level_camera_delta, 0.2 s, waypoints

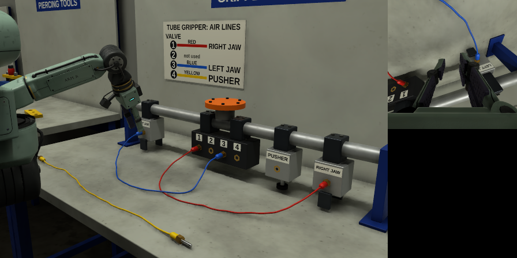R -189 303 1204, 19 90 40, -54 -24 80, 30. Base. Camera 1263, 0 26 97, 100 0 0

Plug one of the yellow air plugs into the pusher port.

R537489422547524501500 B500500500
